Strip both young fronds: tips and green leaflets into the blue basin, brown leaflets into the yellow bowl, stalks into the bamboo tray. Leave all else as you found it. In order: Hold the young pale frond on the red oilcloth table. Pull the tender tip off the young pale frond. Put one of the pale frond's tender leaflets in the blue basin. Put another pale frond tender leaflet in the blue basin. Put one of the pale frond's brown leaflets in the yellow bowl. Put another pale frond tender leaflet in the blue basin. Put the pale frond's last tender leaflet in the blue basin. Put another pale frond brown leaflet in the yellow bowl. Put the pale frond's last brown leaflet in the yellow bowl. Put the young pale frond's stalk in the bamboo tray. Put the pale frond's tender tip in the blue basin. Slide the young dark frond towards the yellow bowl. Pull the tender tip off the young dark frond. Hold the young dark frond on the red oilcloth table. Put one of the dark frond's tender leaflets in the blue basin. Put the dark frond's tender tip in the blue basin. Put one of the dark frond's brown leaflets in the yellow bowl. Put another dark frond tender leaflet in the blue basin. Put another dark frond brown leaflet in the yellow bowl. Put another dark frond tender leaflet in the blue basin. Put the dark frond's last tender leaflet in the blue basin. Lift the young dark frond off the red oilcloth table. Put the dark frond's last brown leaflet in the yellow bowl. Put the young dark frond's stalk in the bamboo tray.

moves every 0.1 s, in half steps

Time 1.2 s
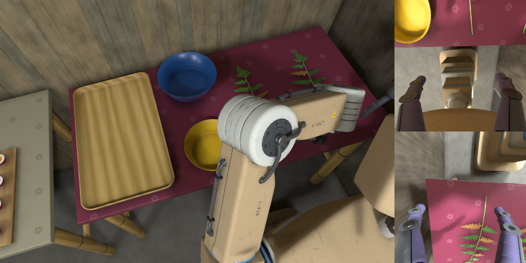C562 R650710372500600500404500470126t500426646i500574647e683618335 L563685326500600500596500529126t500575646i500426647e518596292

R498496496t500501500i500499500 L498498496t500499500i500501500
R498484496t500512500i500488500 L486498498t500488500i500512500
R499462498 L466498498
R499436498t500511499i500489499 L441500501t500489500i500511500
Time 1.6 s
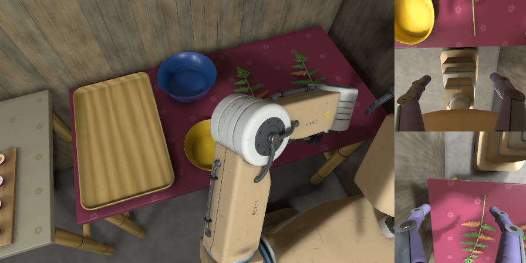C562 R650704372500600500404500471109t500437646i500563647e683616334 L558685326500600500596500529110t500564646i500437647e515595292

R496414497t500507499i500490499e484450476 L418500503t500493500i500511500
R496416497t500506500i500489500e480448476 L407500504t500494500i500511500
R498432496t500505500i500488500e483464483 L402500504t500495500i500511500
R501458497t500506500i500488500 L402500504t500494500i500511500
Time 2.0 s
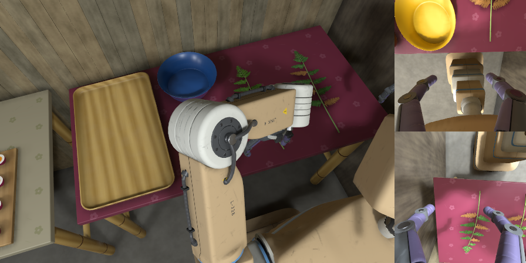C562 R650689372500600500404500470090t500444646i500550647e681606328 L538686327501600500596500529091t500556646i500449647e500594290

Rt500507500i500488500 L404500503t500493500i500511500
R499496498t500508500i500488500 L401500505t500492500i500511500
R498496496t500508500i500488500 L401500505t500492500i500504500
R498496496t500508500i500488500 L402500504t500492500i500504500
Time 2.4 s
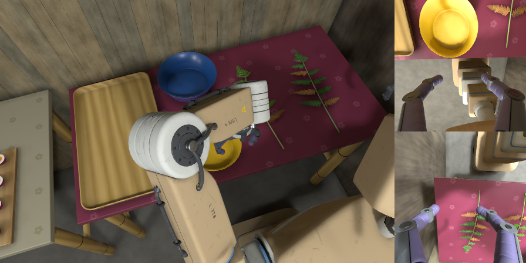C562 R650688372500600500404500470066t500453646i500536647e680606328 L516686329501600500596500529071t500547646i500459647e486594286

Rt500508500i500488500 L404500503t500492500e443516487
Rt500508500i500488500 L418500503t500501500i500507499e445524495
Rt500511500i500488500 L436500501t500487498i500526495e461520496
Rt500512500i500493500 L462498500t500494499i500509499
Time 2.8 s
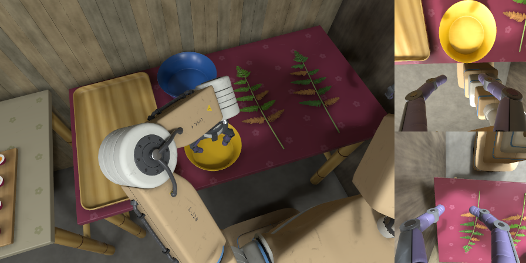C562 R650688372500600500404500470042t500465646i500523647e680606328 L500687330501600500596499529049t500538646i500473645e474597283

Rt500512500i500495500 L486498498t500498500i500494501
Rt500512500i500496500
Rt500506500i500499500 Li500489501
Rt500509497i500484494 Lt500501500
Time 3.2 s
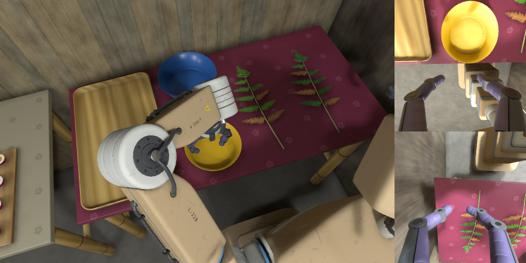C562 R650688372500600500404500471025t500477646i500519647e680606328 L500687330500600500596500529061t500540646i500462647e473597283

Rt500505500i500499500
R498496496t500510497i500486495
R497494495t500501502i500506503 L497496495
Rt500499501
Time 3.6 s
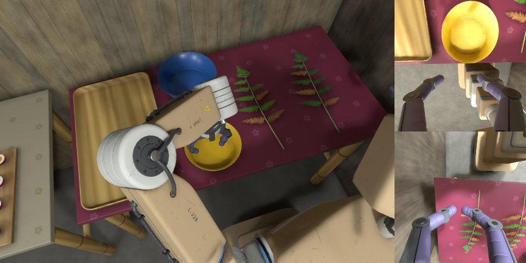C562 R650688372500600500404500471011t500484645i500511645e680606328 L499686330500600500596500529062t500540646i500461647e473597283

hold
hold
Ri500502500
L499500498
R499506498e494502501 L499508498e493520510
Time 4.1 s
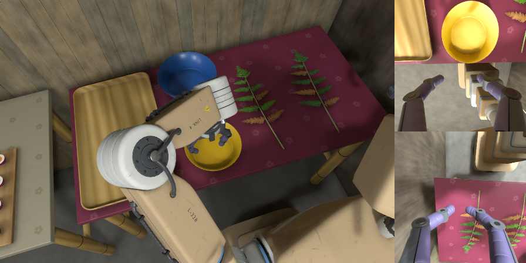C562 R650688372500600500404500470019t500482646i500518647e680605328 L499687330500600500596500529062t500540646i500461647e473597283

R499522498e488510499 L499522498e484544514
R498536496e488524499 L499536498e481562516
R498544496e491532500 L498548496e480570518
R499546498e493536503 L500548496e483570519
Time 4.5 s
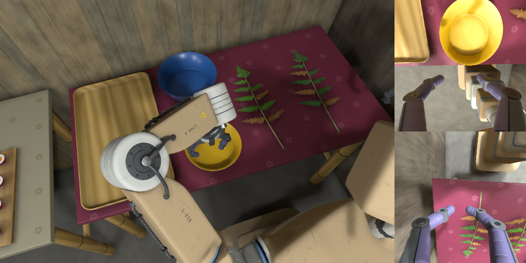C562 R650696372500600500404500470020t500482646i500518647e679610327 L499695330500600500596500529062t500540646i500461647e469610286

R499540498e493536503 L501542497e488564517
R498542496e493536503 L499542498e490564516
R500536496e492534502 L498538496e489560514
R499534498e492534502 L498538496e489560514
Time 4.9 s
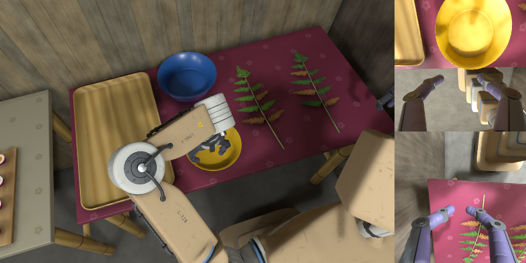C562 R650706372500600500404500470020t500482646i500518647e678618327 L499705330500600500596500529062t500540646i500461647e466623288

R499530498e492532502 L499532498e492560515
R498518496e492526497 L499520498e493552512
Re492510497 L500506496e496532511
Le499514507
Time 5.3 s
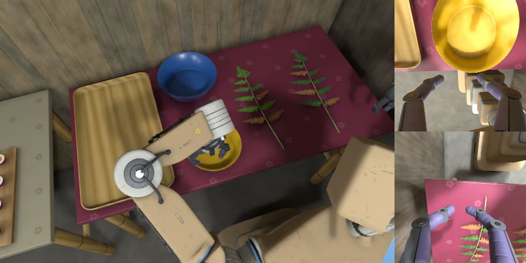C562 R650711372500600500404500471020t500482646i500518647e677623325 L499710330500600500596500529062t500540646i500461647e464634290

hold
L499500498
hold
B500501498
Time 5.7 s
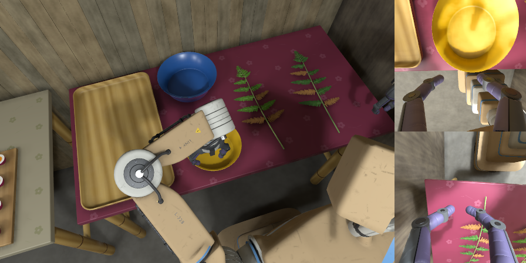C562 R650710372500600500404500470020t500482646i500518647e677623325 L499709330500600500596500529062t500540646i500461647e464634291

B502503491
B506508478
B510513463
B513516452
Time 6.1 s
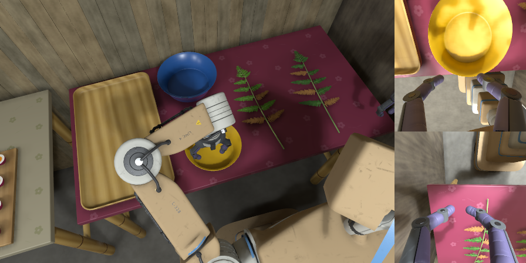C562 R653710368500600500403500477020t500482646i500518647e677623320 L501709336500600500597500523062t500540646i500461647e462634299

B516520442
R501498497 B518523435
B520524429
B521525426
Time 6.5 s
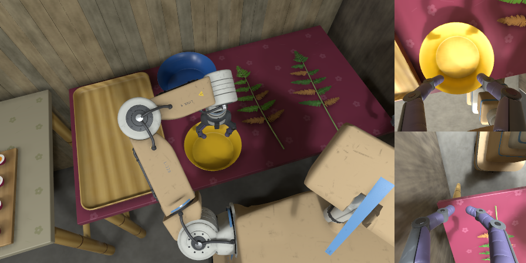C562 R663710356500600500400500496020t500482646i500518647e677623304 L506709354500600500600500503062t500540646i500461647e462634326

B520524429
B519523432
B517521439
B514517450
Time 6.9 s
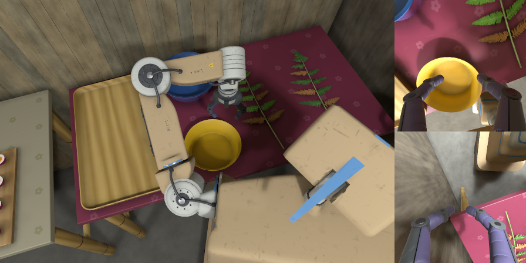C562 R669711342500600500401500516020t500482646i500518647e673623288 L516710372500600500599500483062t500540646i500461647e467634353

B511514461
B507509474
B503504488
hold
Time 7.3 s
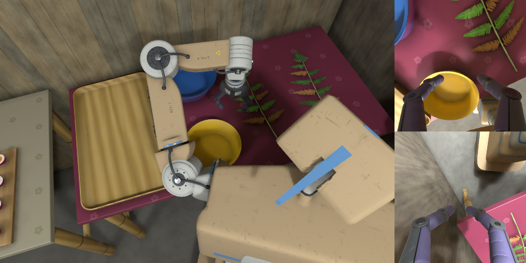C562 R671710336500600500403500525020t500482646i500518647e671623281 L521710379500600500597500475062t500540646i500461647e470634364

hold
hold
hold
hold
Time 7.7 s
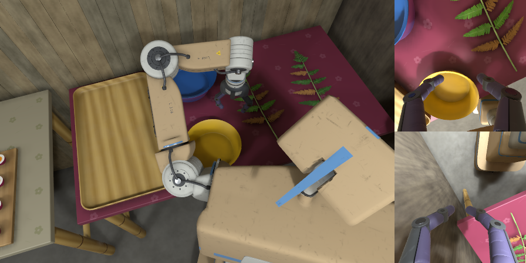C562 R671711336500600500403500525020t500482646i500518647e670623282 L521709378500600500597500475062t500540646i500461647e470634364

Re487488506
Re478480506
R494496492506498504500
R486498484519496511500
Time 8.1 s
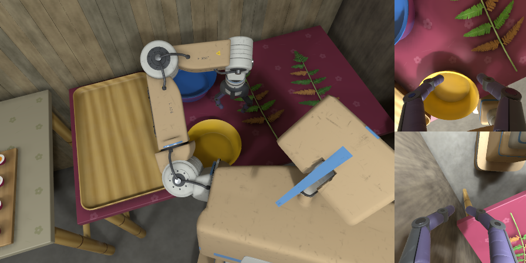C562 R671711335499600502403499524020t500482646i500518647e669621280 L521710378500600500597500475062t500540646i500461647e470634364

R480494476529498520500
R472488473534500526500e553558387
R467484471538502529500e550584381
R445486482539502537500e549614393
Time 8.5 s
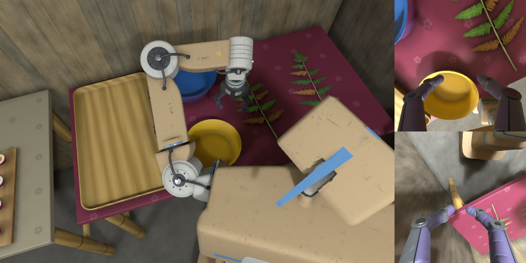C562 R665709331481594527405475521020t500482646i500518647e680634255 L521709378500600500597500475062t500540646i500461647e470634364

R416492500536500545500e533608425
R392496520531498552500e521584459
R384498535523498553500e521570497
R386502545512498550500
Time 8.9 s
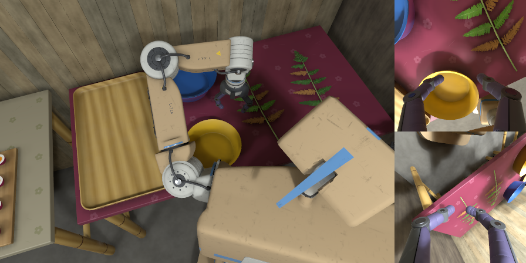C562 R643708335450573547421440510020t500482646i500518647e686654246 L521709378500600500597500475062t500540646i500461647e470634364

R387506551503500545500
R388506553497502537500e525656610
R387504551493500523500e501654643
R386500549490494507500e479598667
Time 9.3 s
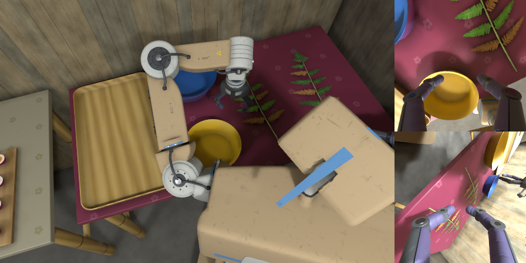C562 R619709346433558546439421511020t500482646i500518647e690683268 L521709378500600500597500475062t500540646i500461647e470634364

R379496548489486490500e458536692
R378492546492482473500e436468702
R387488542498480454500e412406689
R391488540505476440500e381360671
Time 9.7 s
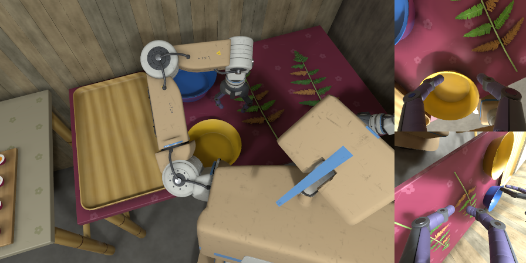C562 R593709357439572533425434507020t500482646i500518647e677679310 L521710379500600500597500475062t500540646i500461647e470634364

R389494541512472432500e347338640
R388504539519468432500e323346598
R393512535523462441500e321372555
R409518527524462451500e344408520
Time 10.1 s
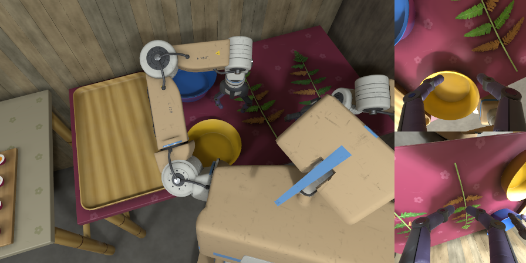C562 R571712366472590532405477481020t500482646i500518647e641648332 L521710378500600500597500475062t500540646i500461647e470634364

R438512518522466463500e385436501
R464504508518476476500e428458492
R485498501508488489500
hold
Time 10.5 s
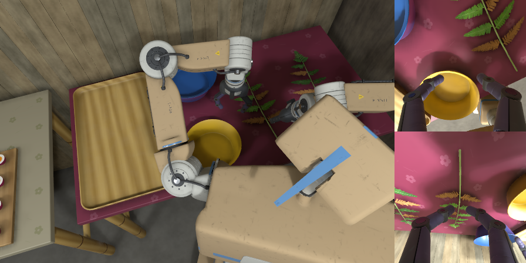C562 R562714369485591539407501463020t500482646i500518647e623637331 L521709378500600500597500475062t500540646i500461647e470634364

R499498498501498502500
hold
hold
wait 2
R503496496
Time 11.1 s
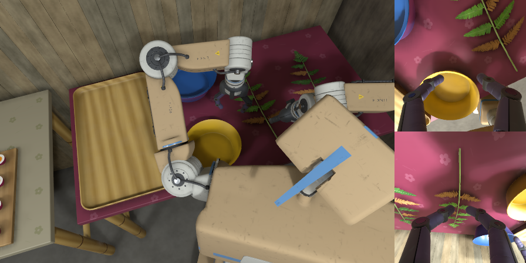C562 R562714369484591539408500462020t500482646i500518647e623637331 L521710378500600500597500475062t500540646i500461647e470634364

R505496496
R503498496
R501498497
hold
hold
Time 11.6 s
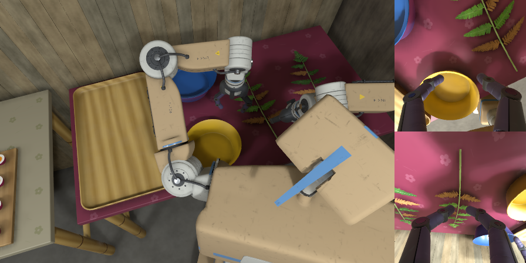C562 R562714369484591539408500462020t500482646i500518647e624637331 L521710378500600500597500475062t500540646i500461647e470634364

R501514497
R502540499
R502564499
R502582499
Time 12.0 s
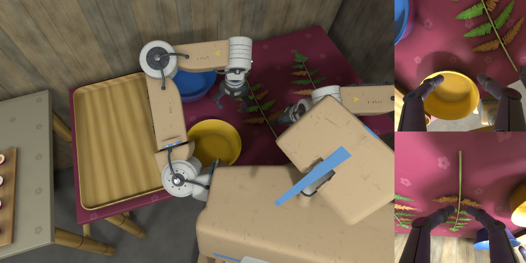C562 R562722369484591539408500462020t500482646i500518647e623642334 L521710378500600500597500475062t500540646i500461647e470634364

R502582499500498500500
R501568497
R503542496
hold
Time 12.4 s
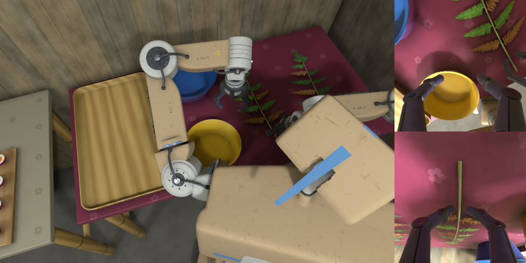C562 R562737369484591539408500461020t500482646i500518647e622653338 L521710379500600500597500475062t500540646i500461647e470634364

R501500497
hold
hold
R502500499
R500504500500498500500
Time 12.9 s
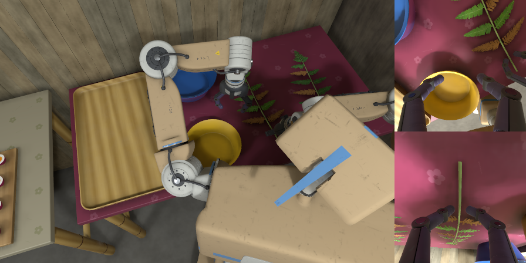C562 R562737369484591539408500461020t500482646i500518647e622653338 L521710378500600500597500475062t500540646i500461647e470634364

R500506500500496500500
R500506500e500500500
R502508499
R501508497
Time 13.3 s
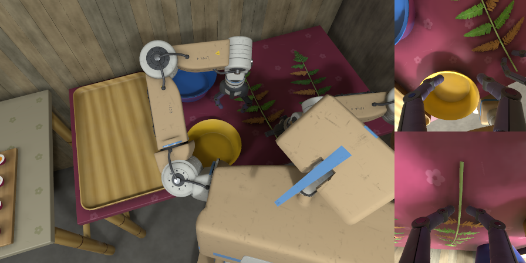C562 R562740370483591538409500459020t500482646i500518647e622654338 L521710378500600500597500475062t500540646i500461647e470634364

R501508497
R501506497
R501498497
hold
hold
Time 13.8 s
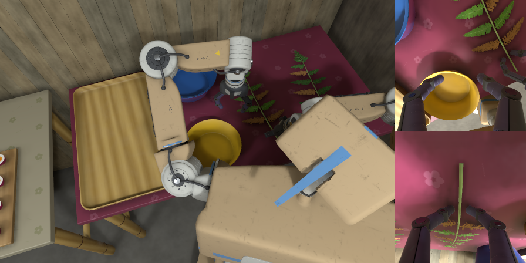C562 R562741370483591539409500459020t500482646i500518646e622654338 L521710378500600500597500475062t500540646i500461647e470634364

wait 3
Rt500503500i500497500
R503496496t500504500i500495500
Rt500505500
Rt500504500i500495500
Rt500504500i500495500
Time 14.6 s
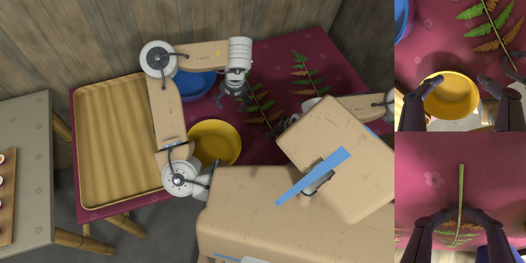C562 R562740370483591538409500459010t500486646i500513646e622654338 L521710378500600500597500475062t500540646i500461647e470634364

Rt500504500i500495500
Rt500504500i500495500
Rt500504500i500495500
Rt500501500i500498500
Rt500505498i500491496
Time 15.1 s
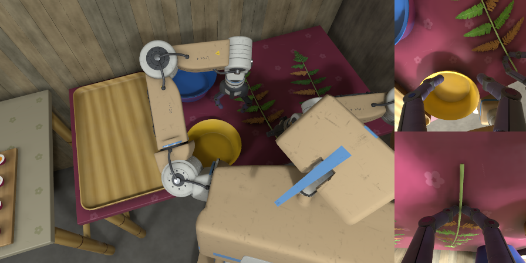C562 R562740370483591538409500459002t500490646i500509647e622654338 L521710378500600500597500475062t500540646i500461647e470634364

Rt500510495i500485492
Rt500513494i500481490
Rt500512494i500483491
Rt500513494i500482491
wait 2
R503488488500502500500t500512494 L508498518502500499500t500501500i500499500e513494499
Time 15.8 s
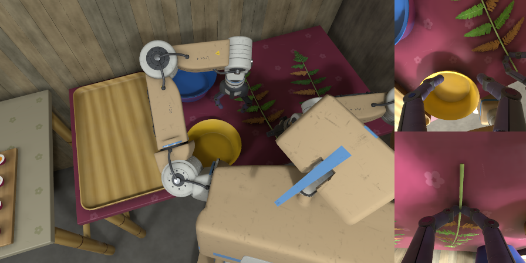C562 R562740369483591538409500460000t500492646i500507646e622654338 L521710379500600500597500475062t500540646i500461647e470634364

R509478476500504500500 L518498542505502497500e524486495
R513484463501506502500 L529496566509504496500e540480492
R516494453501506502500 L535496585511504495500e554480492
R514506458500504500500 L537498593514504496500e557494500
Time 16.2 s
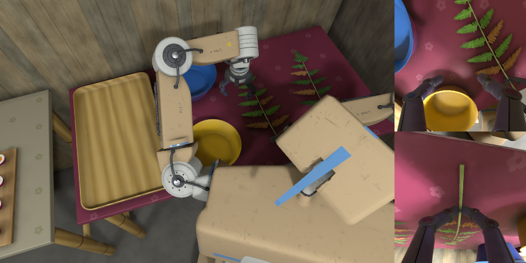C562 R565738362484590540407500463000t500492645i500507646e624652337 L527710395503600505596499473063t500540646i500460647e478630362

R510514469499504498500 L535500594515504495500
R504512485 L534508592514504493500
L533514584514504493500
R501498497 L530522579513504494500
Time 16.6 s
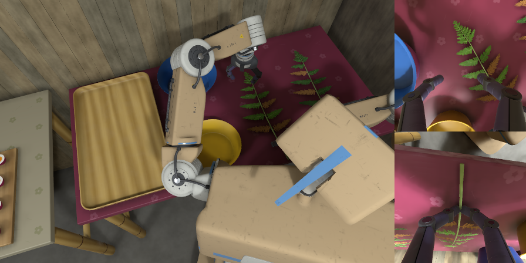C562 R566740359485591539407500464000t500492645i500507646e623652338 L534712415507599514595497470063t500540646i500460647e491634364

L529530572513502494500
L528536569513502494500
L524540561513504494500
L520536548512504497500
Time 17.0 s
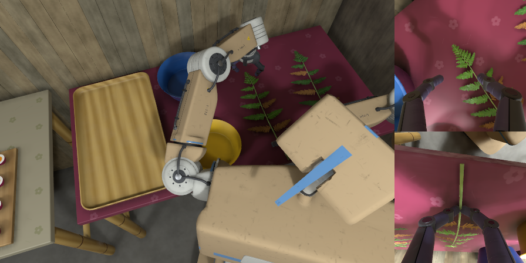C562 R566740359485591539407500464000t500492645i500507646e623652337 L540721430511597520594496467063t500540646i500460647e501644367

L514528535510502498500e538554506
L508516518
hold
L501498497
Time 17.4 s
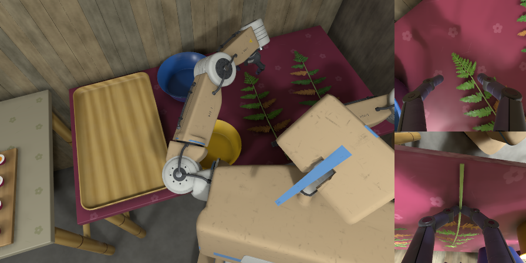C562 R566740359485591539407500464000t500492645i500507646e623652337 L542724434512597523594496467063t500540646i500460647e505651369

hold
hold
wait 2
L499498494
L498498492
